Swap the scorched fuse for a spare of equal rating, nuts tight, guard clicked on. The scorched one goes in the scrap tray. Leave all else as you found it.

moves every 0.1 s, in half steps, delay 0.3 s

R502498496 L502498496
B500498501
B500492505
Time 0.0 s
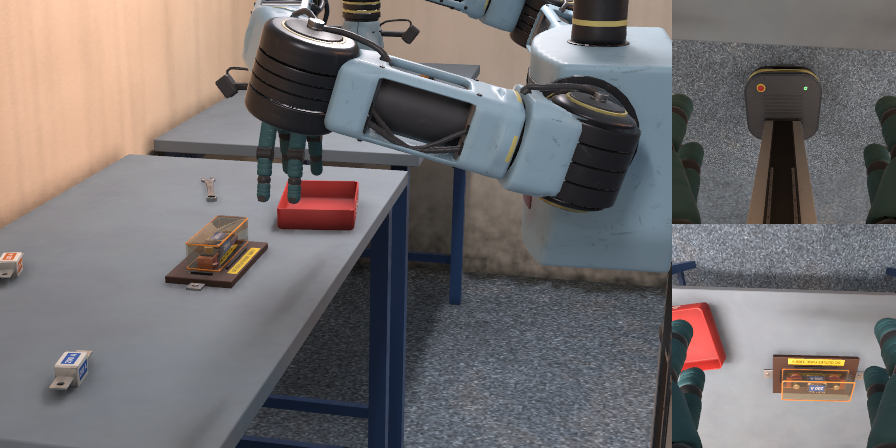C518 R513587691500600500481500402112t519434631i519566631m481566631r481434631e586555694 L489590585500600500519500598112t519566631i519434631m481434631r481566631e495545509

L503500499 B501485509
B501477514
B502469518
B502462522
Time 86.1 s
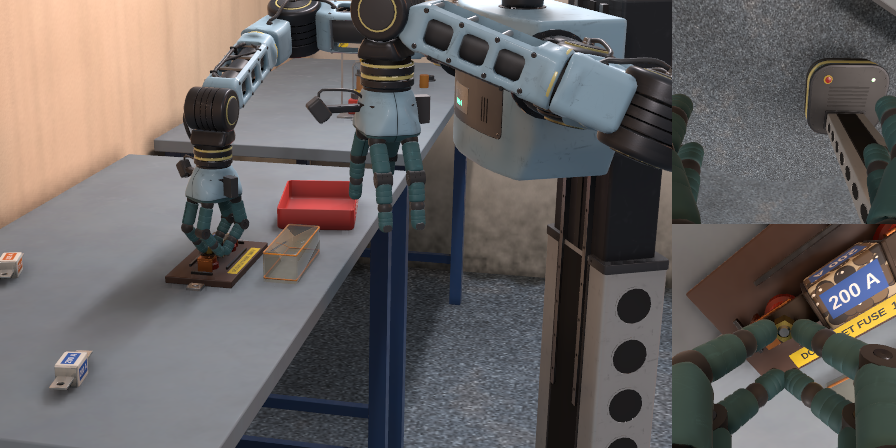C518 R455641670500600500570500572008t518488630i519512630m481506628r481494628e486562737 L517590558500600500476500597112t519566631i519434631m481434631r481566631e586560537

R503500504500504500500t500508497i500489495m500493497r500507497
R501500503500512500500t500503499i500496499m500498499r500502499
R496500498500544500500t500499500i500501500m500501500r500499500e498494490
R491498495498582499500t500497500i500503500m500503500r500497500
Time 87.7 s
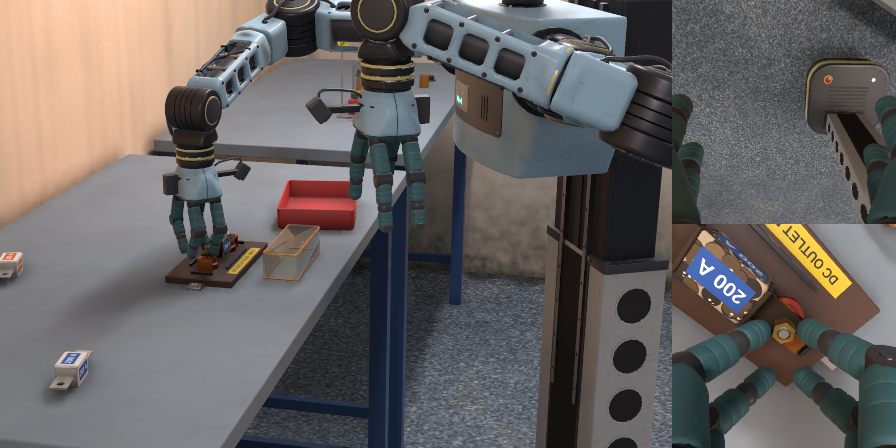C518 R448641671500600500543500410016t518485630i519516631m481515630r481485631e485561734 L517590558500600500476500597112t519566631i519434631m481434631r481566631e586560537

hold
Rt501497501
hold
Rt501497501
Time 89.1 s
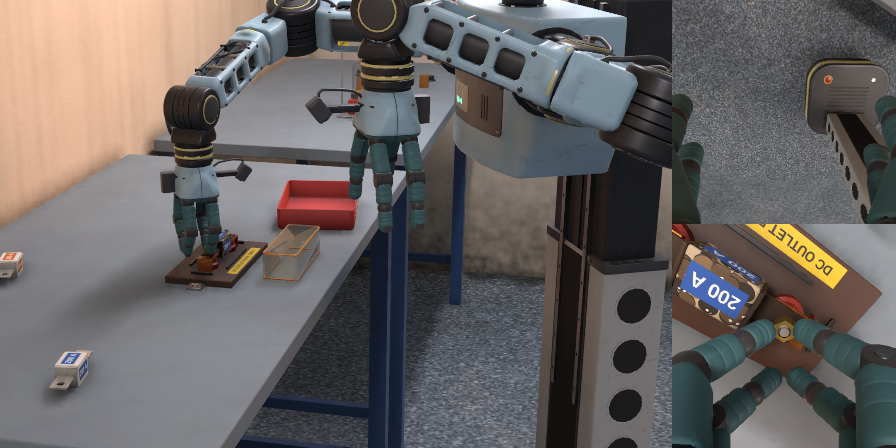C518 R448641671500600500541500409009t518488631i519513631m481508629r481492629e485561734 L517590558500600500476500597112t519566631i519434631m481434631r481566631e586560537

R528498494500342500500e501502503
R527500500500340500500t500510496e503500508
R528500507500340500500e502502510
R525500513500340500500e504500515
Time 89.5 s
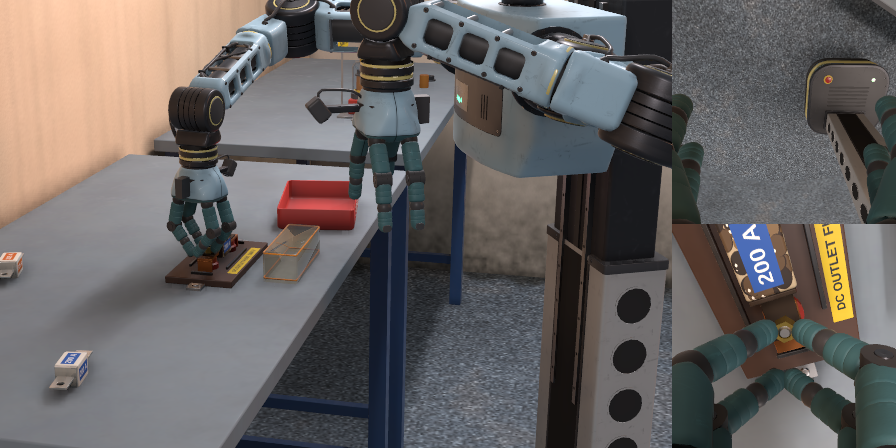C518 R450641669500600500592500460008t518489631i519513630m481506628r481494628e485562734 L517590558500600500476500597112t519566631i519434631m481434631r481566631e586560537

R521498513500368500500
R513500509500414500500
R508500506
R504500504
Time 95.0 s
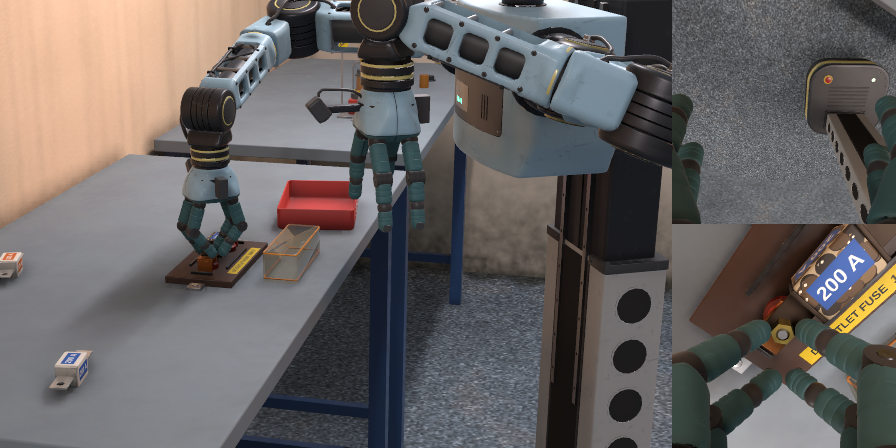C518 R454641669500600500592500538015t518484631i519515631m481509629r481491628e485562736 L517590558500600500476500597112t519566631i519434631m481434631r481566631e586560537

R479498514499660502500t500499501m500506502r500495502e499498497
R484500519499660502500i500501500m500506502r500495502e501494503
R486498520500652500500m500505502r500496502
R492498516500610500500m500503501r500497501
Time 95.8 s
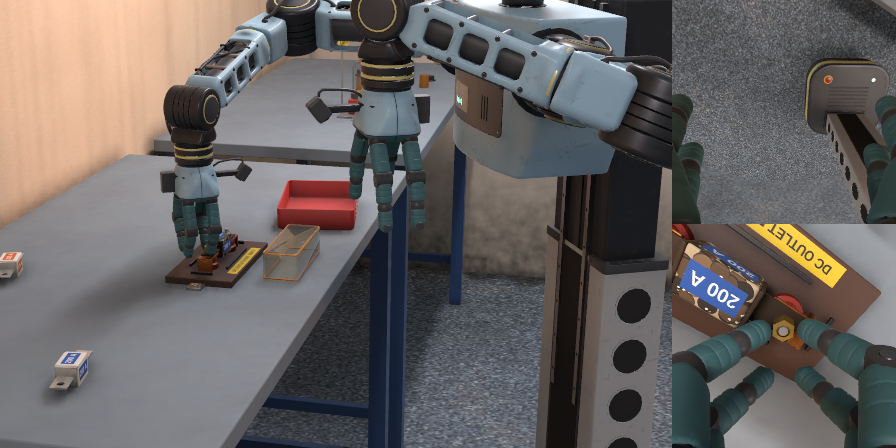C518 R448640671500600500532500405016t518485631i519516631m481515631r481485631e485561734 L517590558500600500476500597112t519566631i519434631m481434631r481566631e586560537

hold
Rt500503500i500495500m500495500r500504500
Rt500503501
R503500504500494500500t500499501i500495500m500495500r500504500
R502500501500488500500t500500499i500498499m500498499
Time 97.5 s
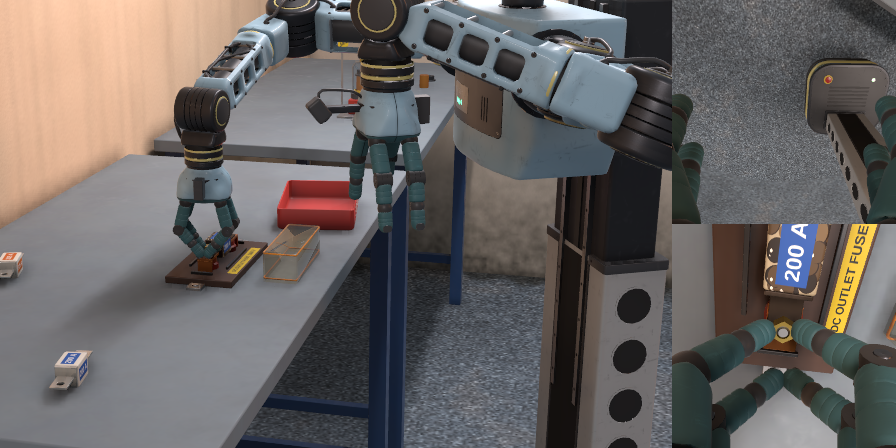C518 R452641668500600500600500503009t519487630i519512630m481506628r481493628e485561734 L517590558500600500476500597112t519566631i519434631m481434631r481566631e586560537

hold
hold
Rt500507497i500488495m500494497r500506497
Rt500504499i500493498m500499500r500501500
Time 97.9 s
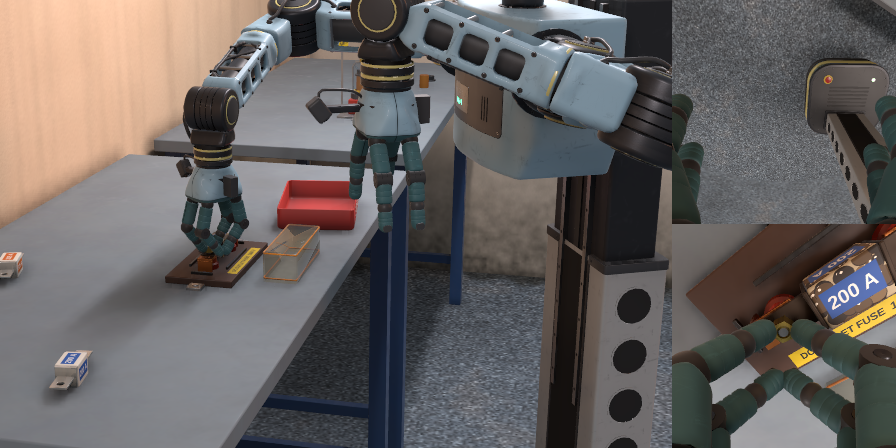C518 R455641670500600500570500571008t519488630i519512630m481505628r481494628e486562736 L517590558500600500476500597112t519566631i519434631m481434631r481566631e586560537

Rt500502499i500496498m500501500r500499500
R501498503500502500500t500501500i500499500m500499500r500501500
R502498501500510500500t500499500i500501500m500500499r500500499
R496498498500544500500t500498500i500502500m500501500r500499500
R492500494500582500500
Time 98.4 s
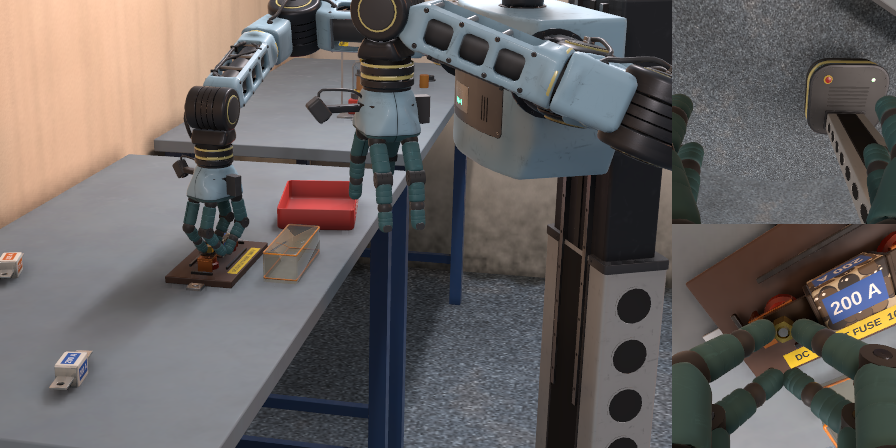C518 R456640670500600500566500576010t519487630i519513631m481507629r481492629e486562737 L517590558500600500476500597112t519566631i519434631m481434631r481566631e586560537

R486500493500618500500m500501500r500499500e496502482
R481500493500640500500e497496483
R477500497500652500500e497494483
R477498502500658500500
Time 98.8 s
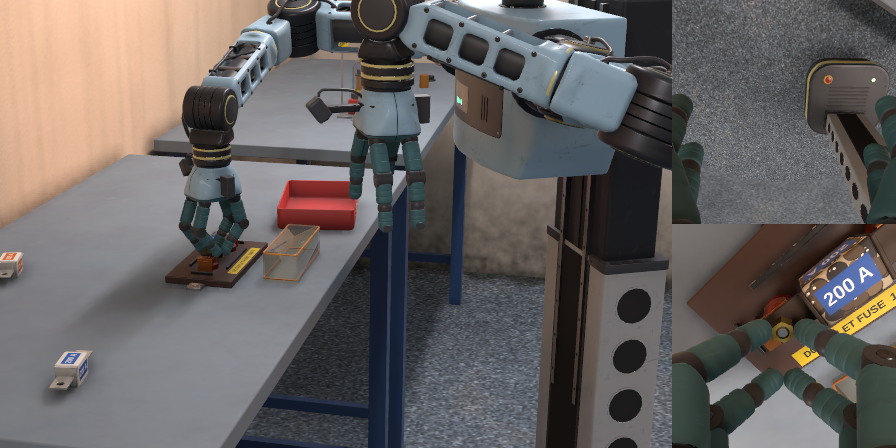C518 R455640669500600500584500555013t519485630i519514631m481507629r481492629e486562736 L517590558500600500476500597112t519566631i519434631m481434631r481566631e586560537

R478498509499660502500t500501500
R480498512500660500500
R484498519500660500500m500503501r500498501e501496503
R486498520500652500500i500501500m500505501r500497501e501494503
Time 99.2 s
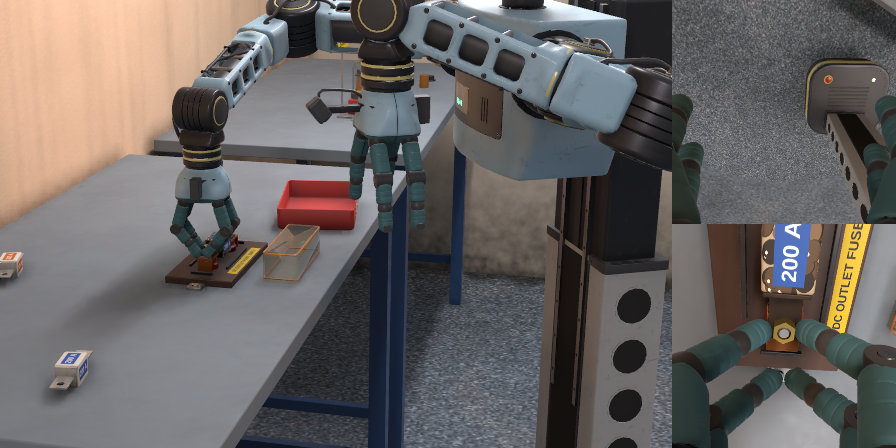C518 R451640669500600500597500474014t519485630i519515631m481508628r481491628e485562733 L517590558500600500476500597112t519566631i519434631m481434631r481566631e586560537

R492498516500610500500m500504501r500497501e501492503
R497500510500562500500
Rt500499500m500502501r500497501
R501500503m500502501
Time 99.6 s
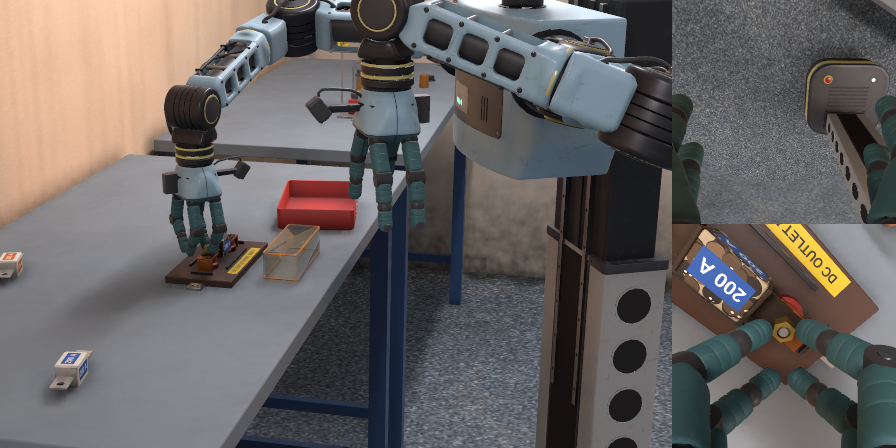C518 R448640671500600500543500410014t519485630i519515631m481511629r481489629e485561734 L517590558500600500476500597112t519566631i519434631m481434631r481566631e586560537

hold
hold
Rt500503501i500496500m500497501r500502501
R503500504499498502500
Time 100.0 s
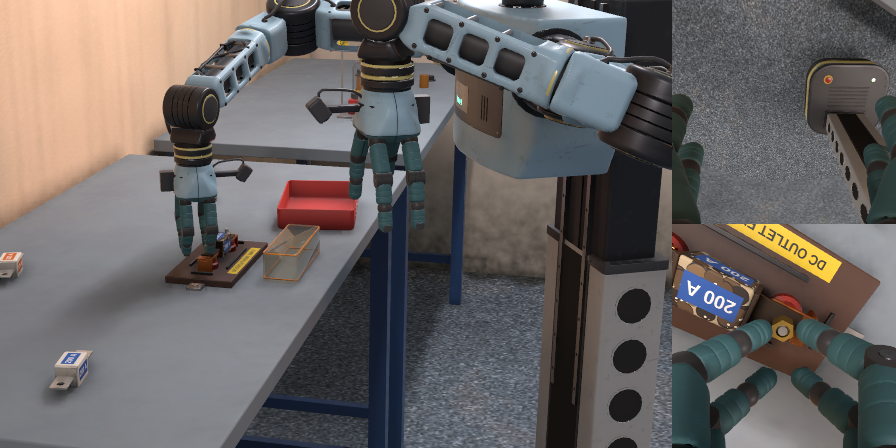C518 R448640672500600500526500404014t519485630i519516631m481513630r481486630e485561734 L517590558500600500476500597112t519566631i519434631m481434631r481566631e586560537

R501500503499492502500t500499501r500503501
R503500499499480502500t500501499m500499499r500501499
R504500496500454500500t500505498i500492497m500493497r500507497
R508500493500424500500t500510496i500487494m500488494r500512494
R513498488500390500500t500511496i500485493m500487494r500513494e499502493
R518498487500364500500i500484493m500489495e499500493
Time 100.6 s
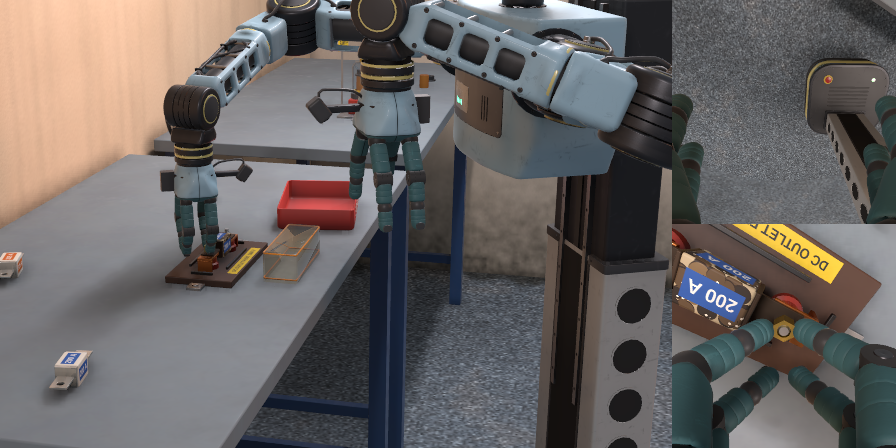C518 R448640672500600500530500405011t519486631i519514631m481510631r481489631e485561734 L517590558500600500476500597112t519566631i519434631m481434631r481566631e586560537

R522498488500350500500e498502495
R526498493500342500500e500502500
R528498498500340500500e500504504
R528498503500340500500e504500511
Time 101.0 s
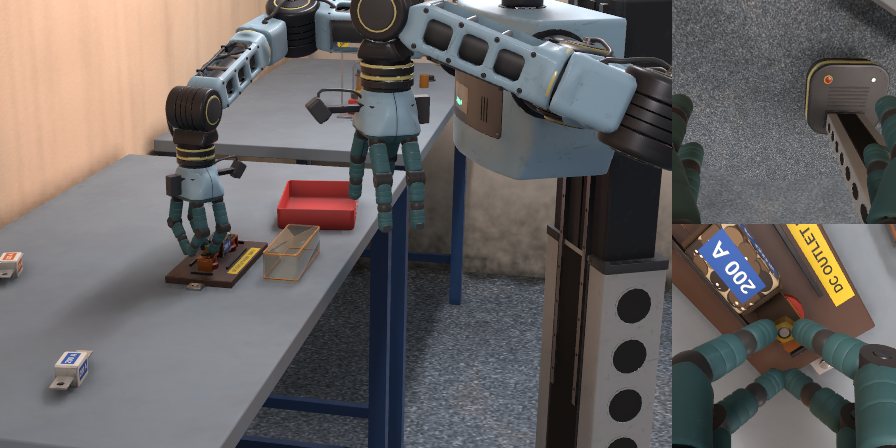C518 R449641670500600500574500433008t519488630i519512631m481505628r481494628e485561734 L517590558500600500476500597112t519566631i519434631m481434631r481566631e586560537

R527498509500340500500e504502515
R524498514500348500500e504500518
R516498513500390500500
R509498509500438500500
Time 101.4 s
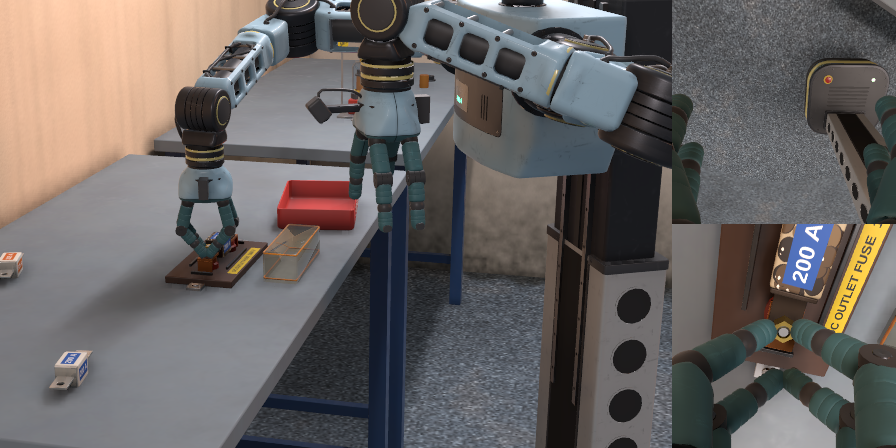C518 R453640668500600500599500515008t519488631i519512631m481505629r481494628e485562734 L517590558500600500476500597112t519566631i519434631m481434631r481566631e586560537

hold
hold
hold
hold
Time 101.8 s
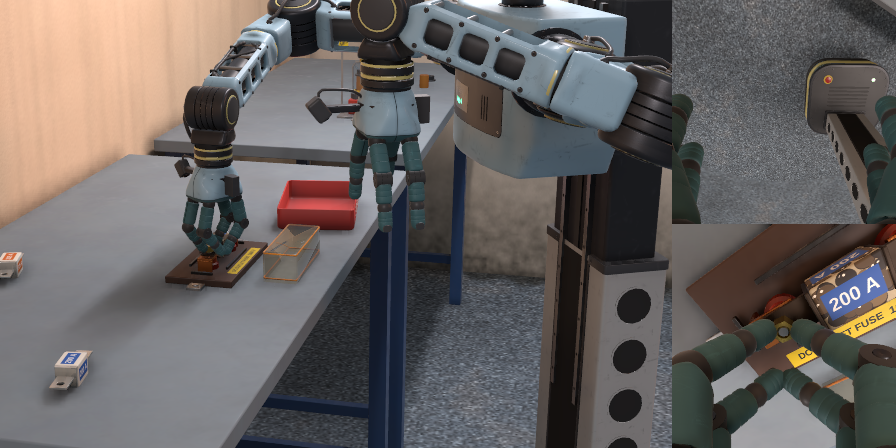C518 R456640670500600500568500573008t519488631i519512630m481505629r481494628e486562737 L517590558500600500476500597112t519566631i519434631m481434631r481566631e586560537

R501498503500502500500t500505498i500492497m500495498r500505498
R501498503500510500500t500501500i500501500m500501500r500501500
R496498498500544500500t500498500i500502500m500502500r500498500
R492500494499582502500t500497500i500503500m500503500r500496500
R486500493499618502500r500497500e495500479
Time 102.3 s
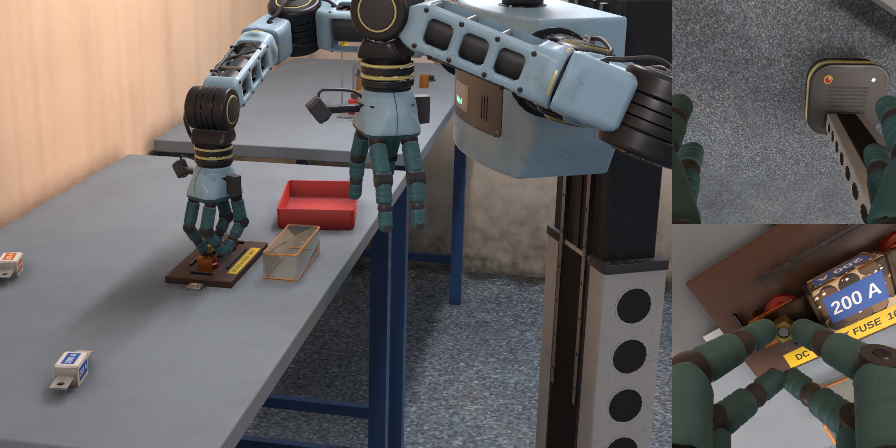C518 R456640670500600500566500576008t519488631i519512631m481505629r481494629e486562737 L517590558500600500476500597112t519566631i519434631m481434631r481566631e586560537

R480500495500642500500e496500482
R477498497500654500500t500499500e497496483
R477498502500658500500t500500499m500503500r500498500e497502487
R479500507500660500500t500500499e499502493
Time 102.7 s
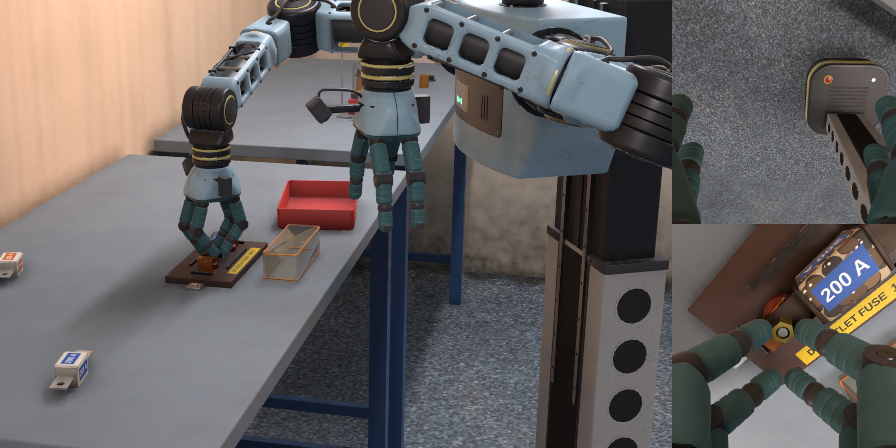C518 R454640669500600500588500547014t519485631i519515631m481508629r481490629e486562736 L517590558500600500476500597112t519566631i519434631m481434631r481566631e586560537

R480498512500660500500t500499500m500505501r500496501e501496498
R484500519500660500500t500499501i500501500m500505502r500496502e500496500
R487498521499652502500r500496502e502492505
R492498516499610502500m500503501e500500504
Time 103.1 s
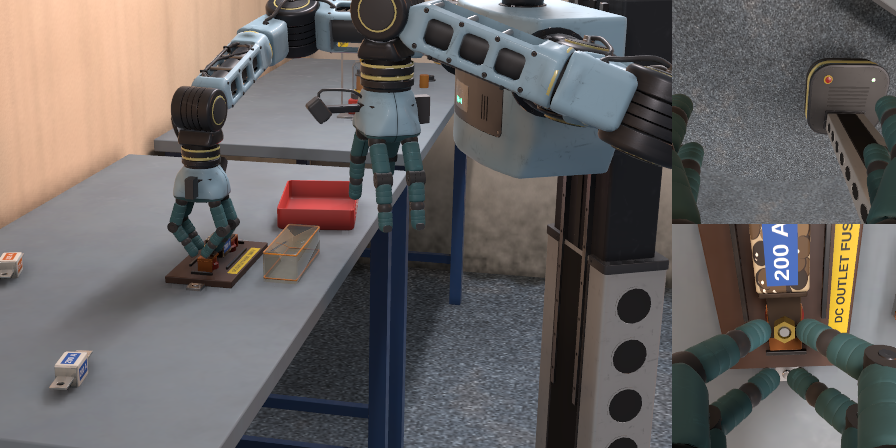C518 R450640669500600500593500463015t519484630i519516631m481510629r481489629e485562733 L517590558500600500476500597112t519566631i519434631m481434631r481566631e586560537

R496498512500562500500e501498503
Rr500499500
Rm500501500
hold
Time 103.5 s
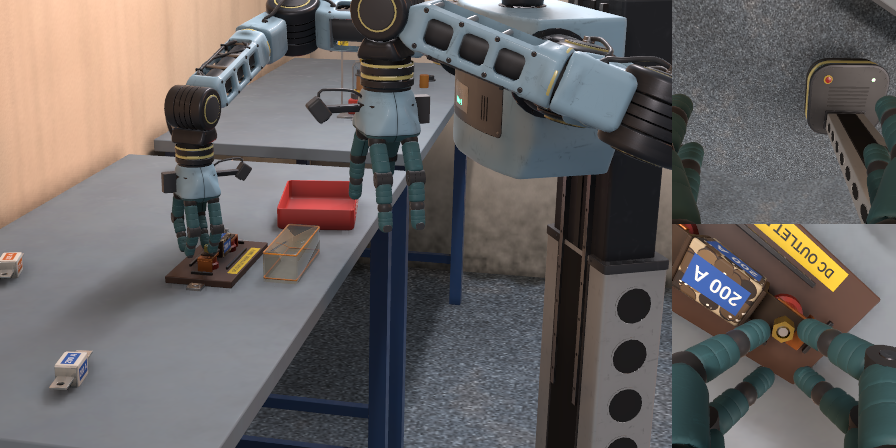C518 R448640671500600500536500407016t518484631i519516631m481515631r481485631e485561734 L517590558500600500476500597112t519566631i519434631m481434631r481566631e586560537

hold
Rt500504500i500496500m500496500r500504500
R503500504499498502500
R502500501499490502500t500504500i500496500m500496500r500504500
R503500499499480502500t501500500i500499500m500499500r500501500
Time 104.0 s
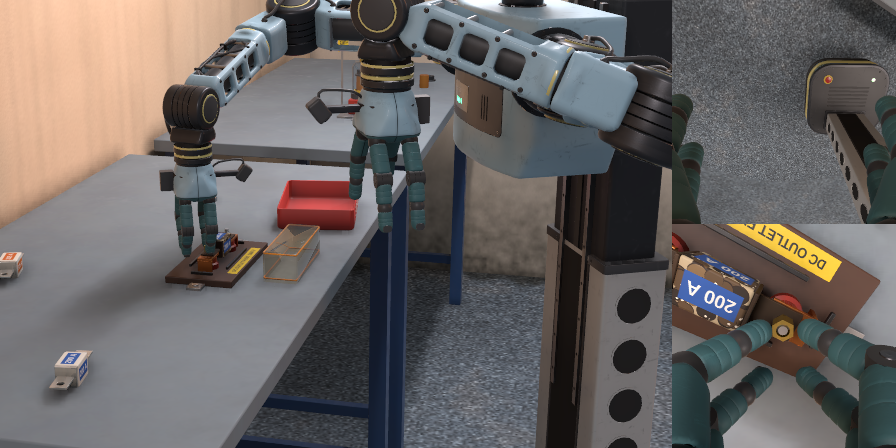C518 R448640672500600500526500403015t518485631i519516631m481516631r481484631e485561734 L517590558500600500476500597112t519566631i519434631m481434631r481566631e586560537

R505500494500452500500t500503499i500493498m500495498r500505498
R507498490500424500500t500508496i500487494m500489495r500511495
R511498488500390500500t500510495i500484492m500486493r500514493
R516498486500366500500i500485493m500489495r500511495e499502493
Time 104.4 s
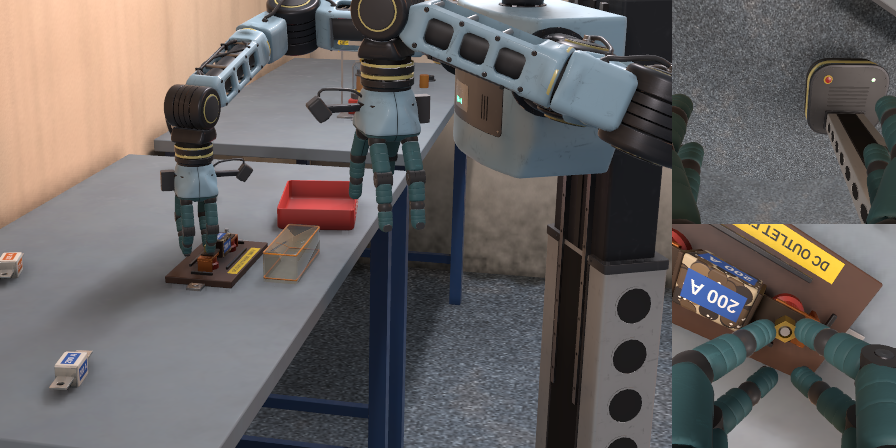C518 R448640672500600500530500405011t519487631i519514631m481512631r481488631e485561734 L517590558500600500476500597112t519566631i519434631m481434631r481566631e586560537

R522498488500350500500t500510496i500484493e498502495
R526498493500342500500e500500500
R528498498500340500500e502498505
R528498503500340500500e502502510
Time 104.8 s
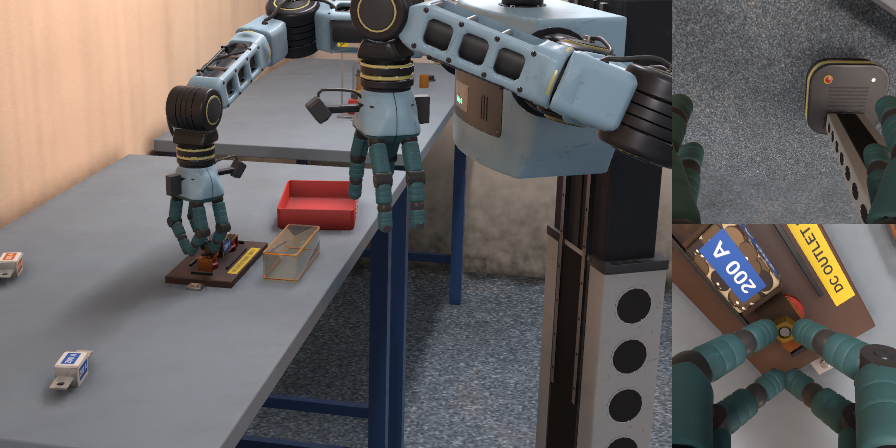C518 R449640670500600500574500433008t519489630i519513630m481506628r481494628e485562734 L517590558500600500476500597112t519566631i519434631m481434631r481566631e586560537

R527498509500340500500e504502515
R525498513500348500500e504502515
R516498513500390500500e503502513
R509498509500438500500e502500505
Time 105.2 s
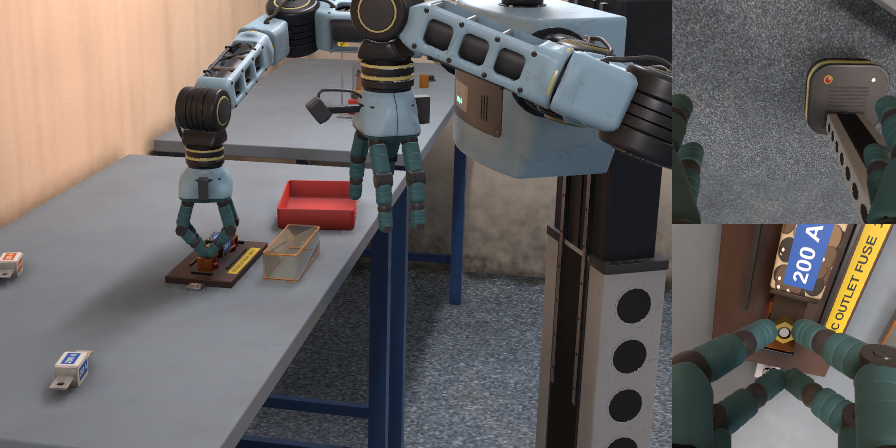C518 R453640668500600500599500514008t519488630i519512630m481506628r481494628e485562734 L517590558500600500476500597112t519566631i519434631m481434631r481566631e586560537

hold
hold
hold
hold
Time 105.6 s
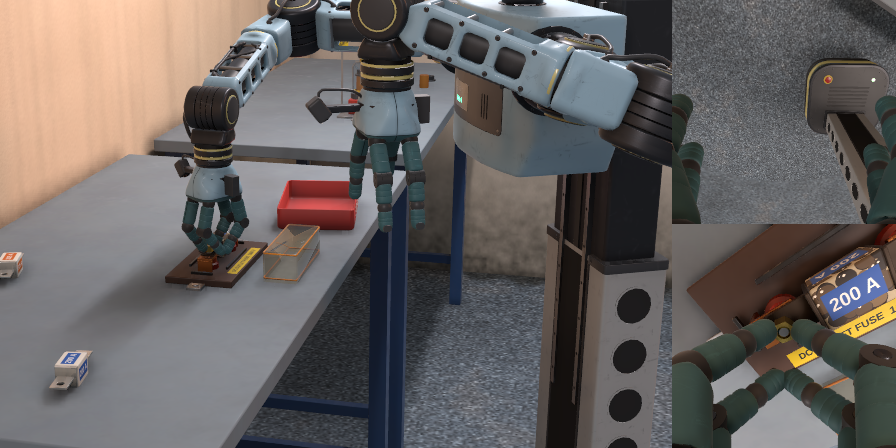C518 R455640670500600500568500573008t519488630i519512630m481506628r481494628e486562737 L517590558500600500476500597112t519566631i519434631m481434631r481566631e586559537

R504498502500502500500t500505498i500492497m500496498r500504498
R502498501500510500500t500501500i500501500m500501500r500501500
R496498498500544500500t500498500i500502500m500502500r500498500
R491498495500582500500t500497500i500503500m500503500r500497500
R486498493500618500500e496502482
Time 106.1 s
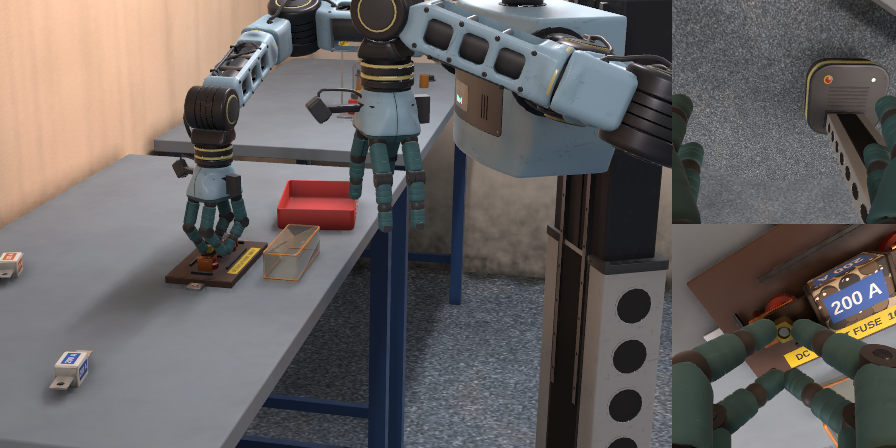C518 R456640670500600500566500575008t519488630i519512630m481506628r481494628e486562737 L517590558500600500476500597112t519566631i519434631m481434631r481566631e586560537

R480498495500640500500i500501500m500501500e496500482
R477498497500652500500e497494483
R477500502500658500500
R479498507500660500500m500502501r500498501
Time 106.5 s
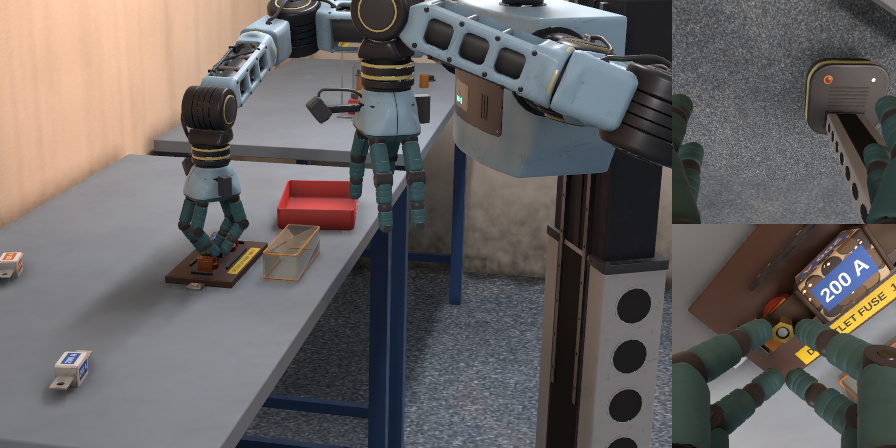C518 R454640669500600500588500547014t519485631i519515631m481509628r481492628e486562736 L517590558500600500476500597112t519566631i519434631m481434631r481566631e586559537

R480498512500660500500m500504501r500496501e499500497
R484498519500660500500i500501500m500505502r500495502e500494500
R487500521500652500500t500499500m500505502r500495502
R492500516500610500500
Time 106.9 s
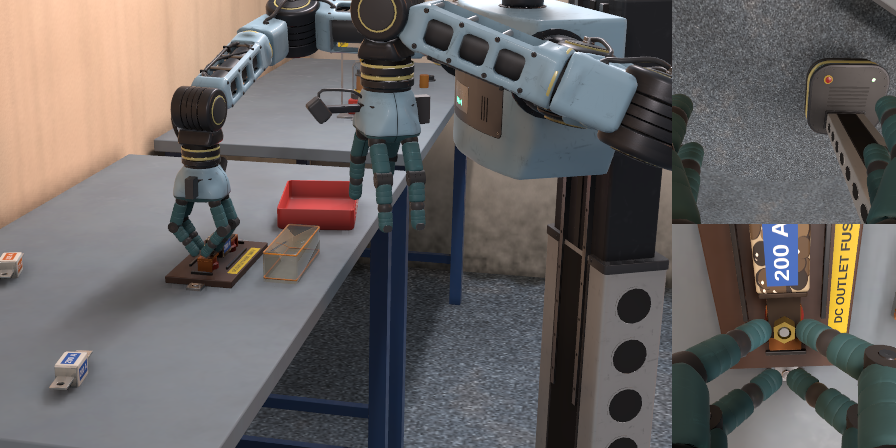C518 R450640669500600500593500464015t519485631i519515631m481510628r481491628e485562733 L517590558500600500476500597112t519566631i519434631m481434631r481566631e586560537

R496498512500562500500m500503501r500497501
R499498506
hold
Rt500499501
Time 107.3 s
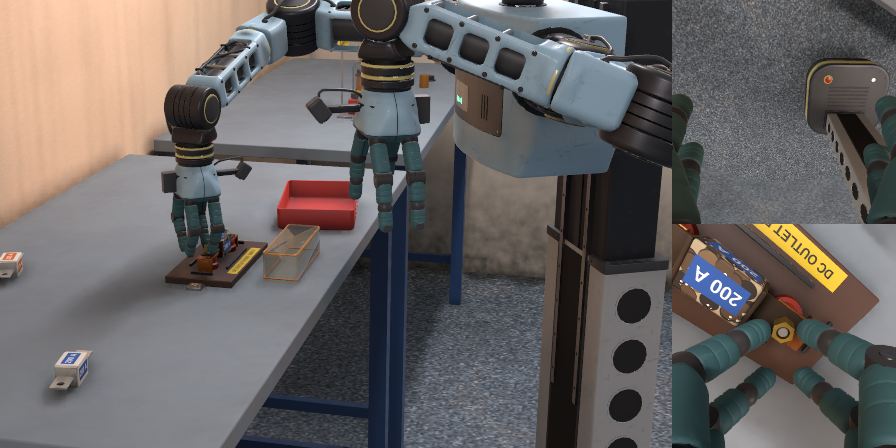C518 R448640671500600500537500407016t519484631i519516631m481515630r481486630e485561734 L517590558500600500476500597112t519566631i519434631m481434631r481566631e586560537

hold
Rt500503500i500496500m500496500r500504500
R503500504t500504500
R503500504499496502500t500505500i500496500m500495500r500504500
R502500501499488502500t500499500i500498500m500498500r500501500
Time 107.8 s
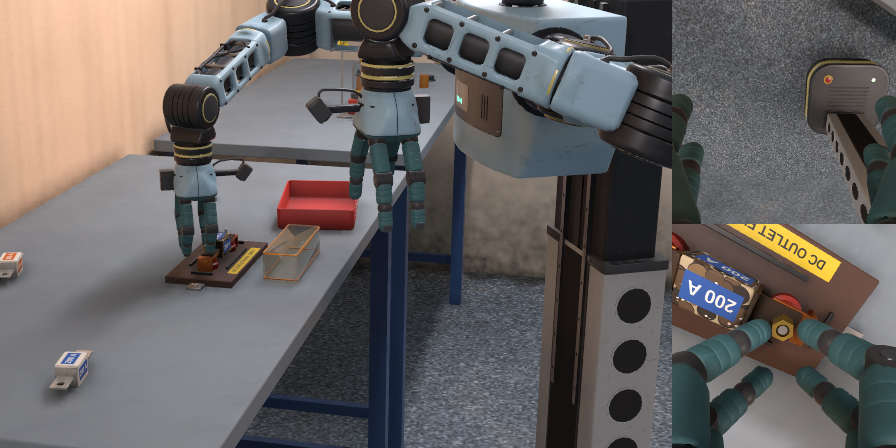C518 R448640672500600500526500404016t519484631i519516631m481516631r481484631e485561734 L517590558500600500476500597112t519566631i519434631m481434631r481566631e586560537

R504500497500468500500t500503499i500494498m500495498r500505498
R506500492500438500500t500507497i500488495m500490495r500511495
R510500489500406500500t500510496i500484493m500486494r500514494e498500490
R515500488500376500500r500511495
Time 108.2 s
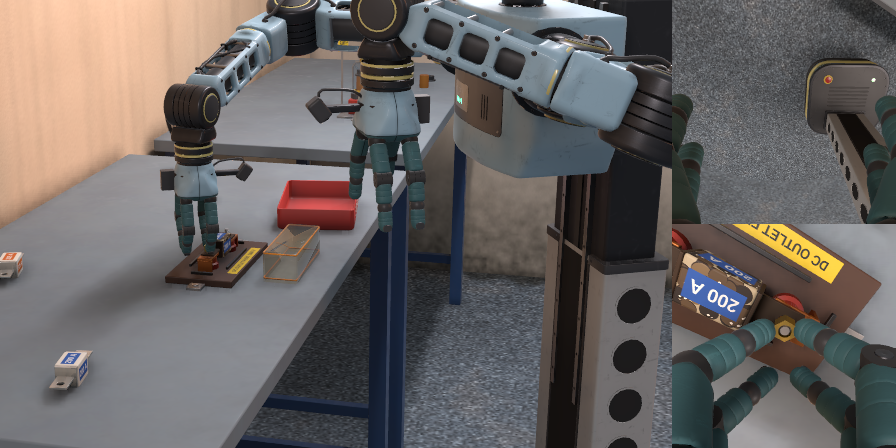C518 R448640672500600500530500405011t519487631i519514631m481512631r481488631e485561735 L517590558500600500476500597112t519566631i519434631m481434631r481566631e586560537

R520498488500356500500t500510496i500484493r500510496
R523498489500346500500m500491496e501500498
R527498496500342500500e501498503
R527498500499340502500e501502507
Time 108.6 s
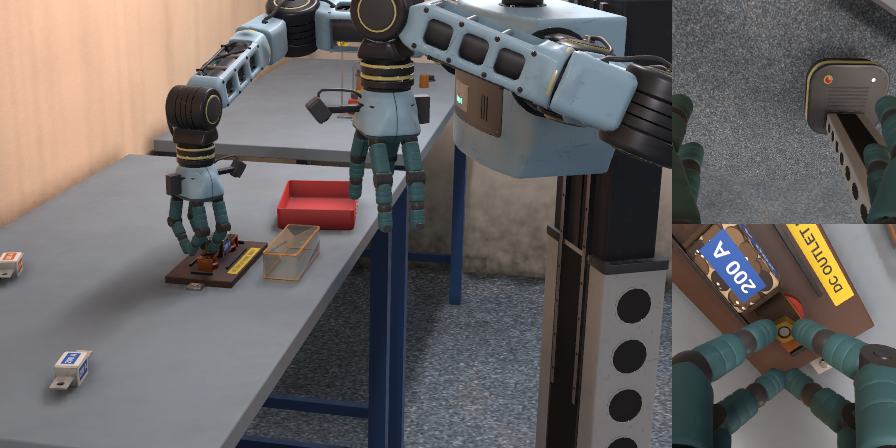C518 R449640670500600500574500433008t519488630i519512631m481506628r481494628e485561734 L517590558500600500476500597112t519566631i519434631m481434631r481566631e586560537

R528498507500340500500e503502513
R525498513500340500500e504500518
R521498513500368500500
R512498511500414500500
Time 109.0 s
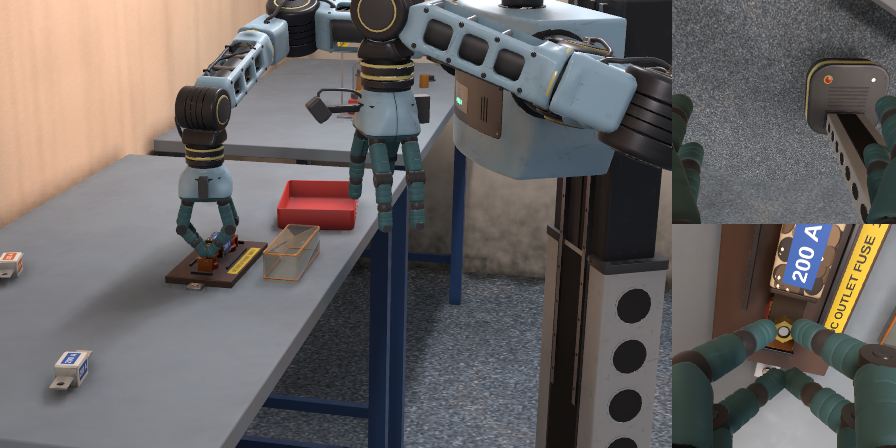C518 R453640668500600500599500514008t519488630i519512630m481506629r481494629e485561734 L517590558500600500476500597112t519566631i519434631m481434631r481566631e586560537

hold
R504500504
hold
hold
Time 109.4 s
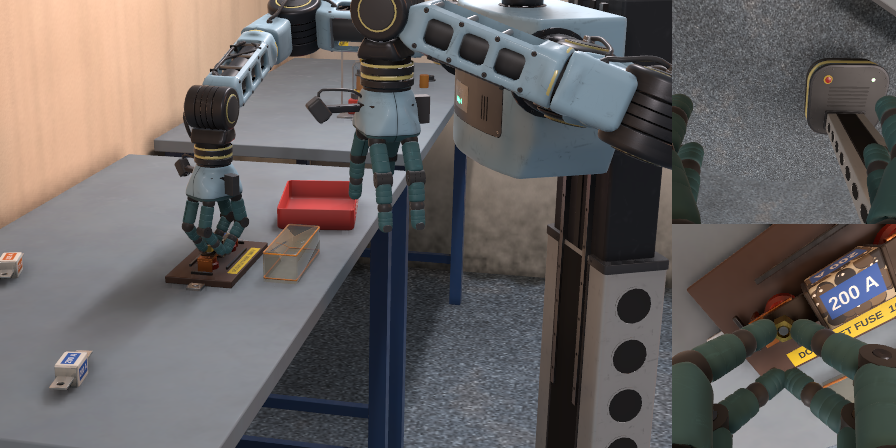C518 R456640670500600500568500573008t519488630i519512630m481506629r481494629e486561737 L517590558500600500476500597112t519566631i519434631m481434631r481566631e586560537

R501498503500502500500t500508497i500489496m500493497r500507497
R501498503500510500500t500503499i500496499m500498499r500502499
R496498498500544500500t500499500i500501500m500501500r500499500
R492500494500582500500t500497500i500503500m500503500r500497500
R486500493500618500500t500497500m500503500r500497500e496502482
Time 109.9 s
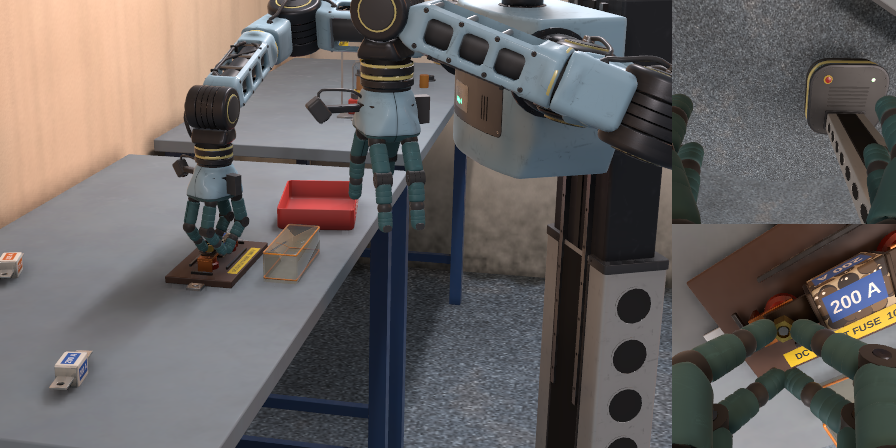C518 R456640670500600500566500575008t519488631i519512630m481506629r481494629e486562737 L517590558500600500476500597112t519566631i519434631m481434631r481566631e586560537

R480500495499642502500e495500479
R477498497499654502500e496498482
R477498502499658502500e496498485
R479498507500660500500t500501500m500502500r500497500e498498490
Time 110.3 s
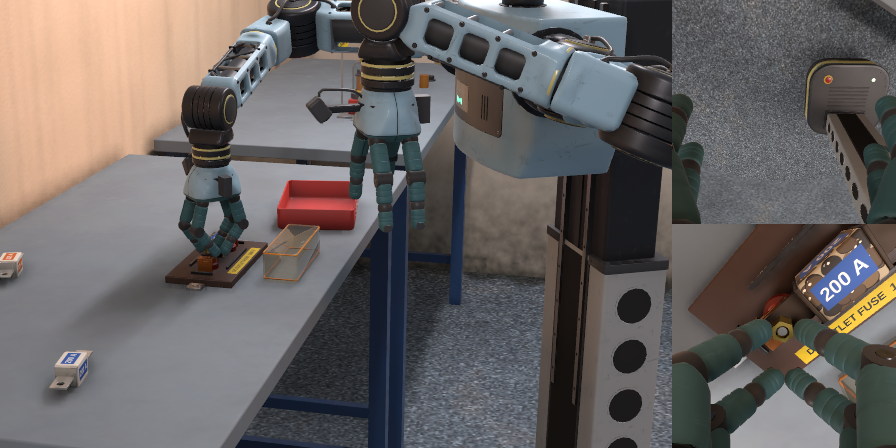C518 R454640669500600500588500547014t519485631i519514631m481509629r481492629e486562736 L517590558500600500476500597112t519566631i519434631m481434631r481566631e586560537

R479498514500660500500m500504501r500496501e498500495
R482498518500660500500t500499500i500501500m500505501r500495501e500496500 Le498498499
R487500521499652502500t500499500m500504501r500495501e503496508
R492500516499610502500m500503501r500497501e502496505
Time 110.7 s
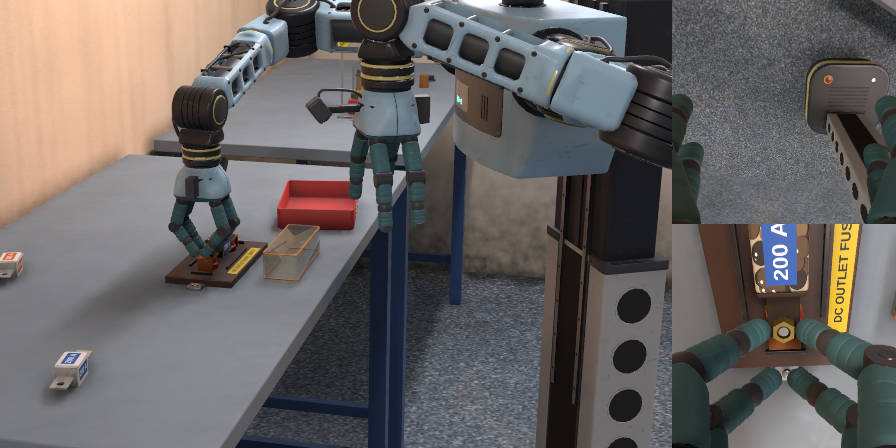C518 R451640669500600500593500463015t519484631i519515631m481510629r481490629e485562733 L517590558500600500476500597112t519566631i519434631m481434631r481566631e586560537

Rm500502501r500498501
hold
R503500504498508499500
R503500504
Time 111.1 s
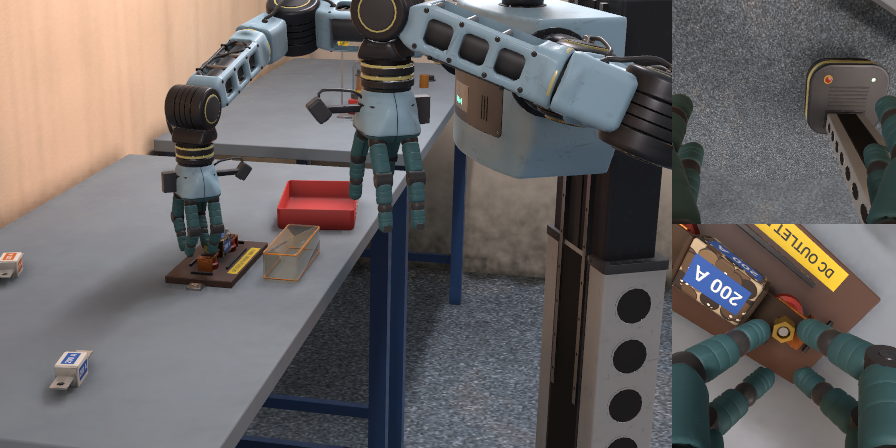C518 R448640671499600500536500407016t519484631i519516631m481515630r481485630e485561734 L517590558500600500476500597112t519566631i519434631m481434631r481566631e586560537

hold
R503500504500500500500t500504500i500496500m500496500r500504500
hold
R503498504500494500500t500504500i500496500m500496500r500504500
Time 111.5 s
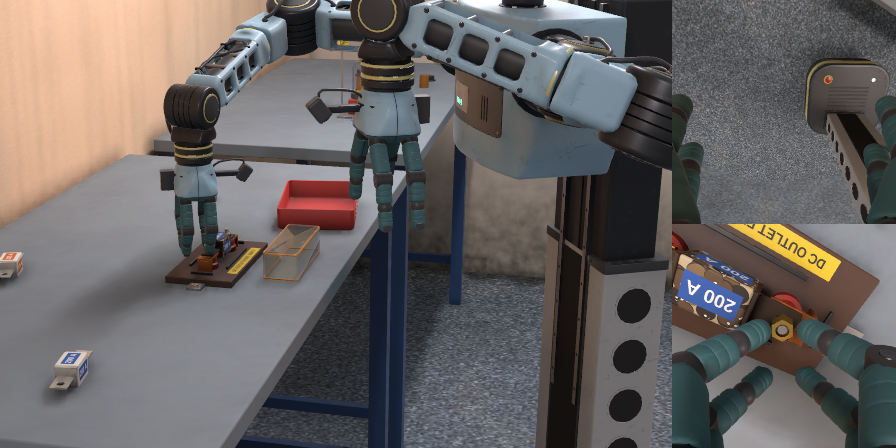C518 R448640672500600500526500403016t519484631i519516631m481516631r481484631e485561734 L517590558500600500476500597112t519566631i519434631m481434631r481566631e586560537

R502498501500488500500t500501500i500499500m500499500r500501500
R504498497500466500500t500504498i500493497m500495497r500506497
R506498492500438500500t500507497i500487494m500489495r500511495
R510498489500406500500t500509496i500484493m500486494r500514494
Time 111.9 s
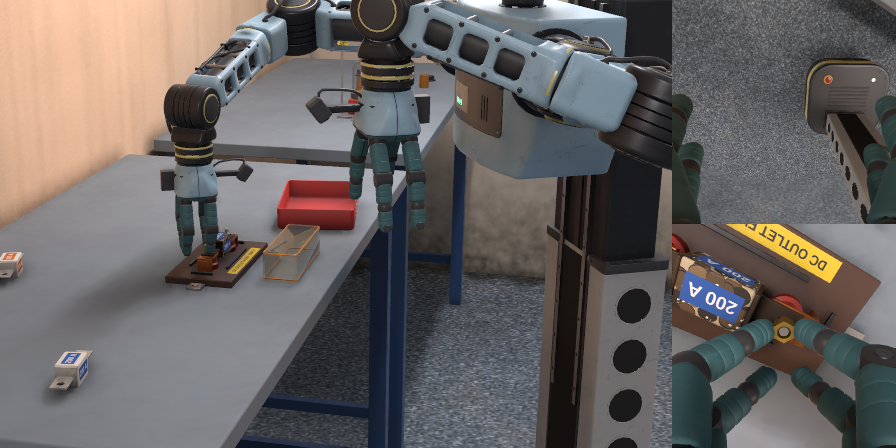C518 R448640672500600500527500404011t519487631i519514631m481512631r481487631e485561735 L517590558500600500476500597112t519566631i519434631m481434631r481566631e586560537

R515498488500376500500m500490495e499502493
R520498488500356500500t500509496i500484493m500491496e497502492
R523498489500346500500e501496498
R525498495500342500500e501500503
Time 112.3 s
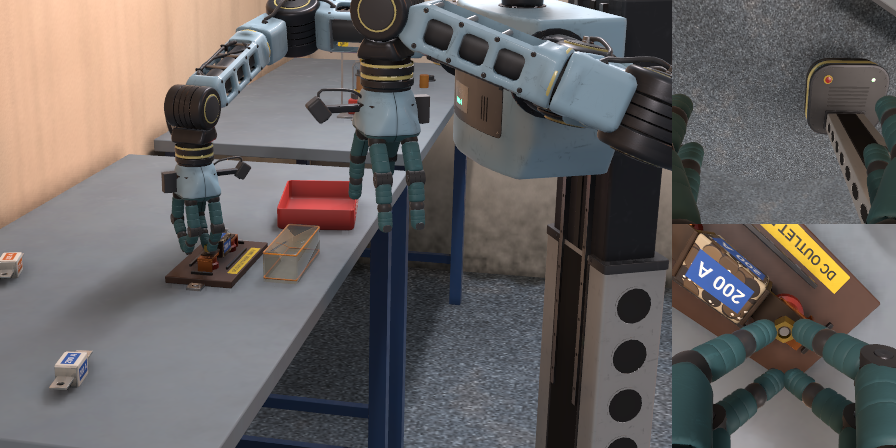C518 R448640671500600500553500415009t519488630i519513630m481506628r481494628e485562734 L517590558500600500476500597112t519566631i519434631m481434631r481566631e586560537

R527498500500340500500e503498508
R528498507500340500500e503502513
R526498511500340500500e504502518
R521498513500368500500e504502515
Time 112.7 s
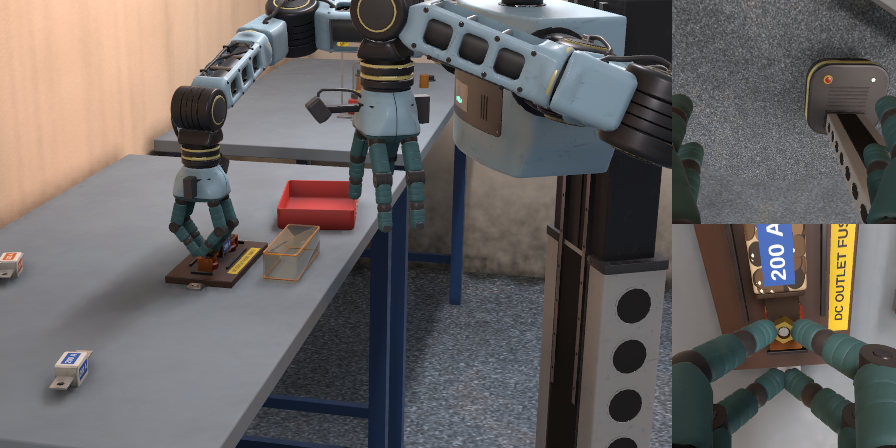C518 R451640669500600500598500481008t519488630i519512630m481506628r481494628e485561734 L517590558500600500476500597112t519566631i519434631m481434631r481566631e586560537

R513498509500414500500
R508498506
hold
hold
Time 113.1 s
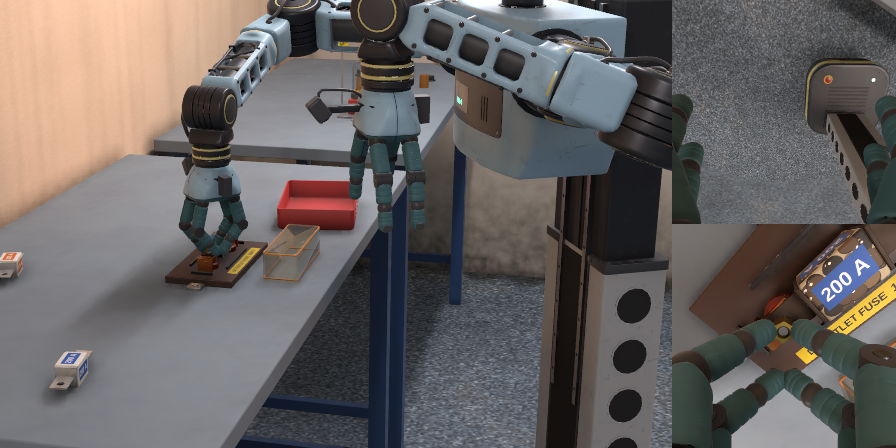C518 R455640669500600500578500562008t519488630i519512630m481506628r481494628e486562736 L517590558500600500476500597112t519566631i519434631m481434631r481566631e586560537

hold
R501498503500502500500t500507497i500489495m500494497r500507497
R502498501500510500500t500503499i500496499m500498499r500502499
R496498498500544500500t500499500i500501500m500501500r500499500
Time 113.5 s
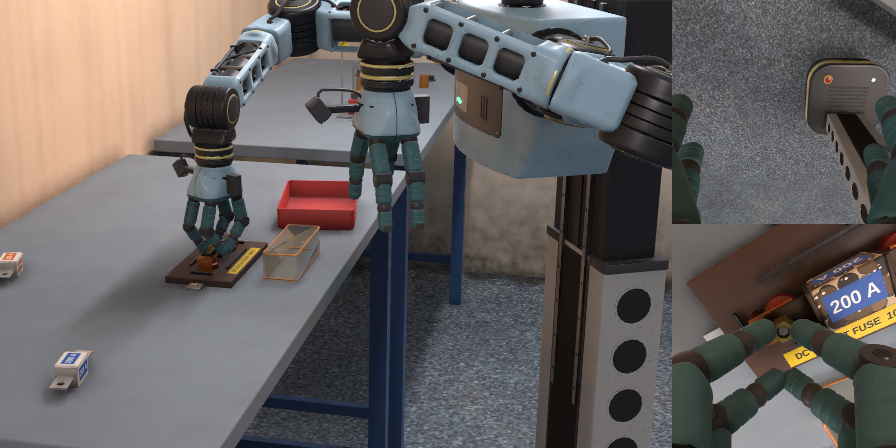C518 R456640670500600500565500576008t519488630i519512630m481506628r481494628e486562737 L517590558500600500476500597112t519566631i519434631m481434631r481566631e586560537

R492498494500582500500t500497500i500503500m500503500r500497500
R486498493500620500500e496502482
R480498495500642500500e495500479
R477498497499652502500e496498482
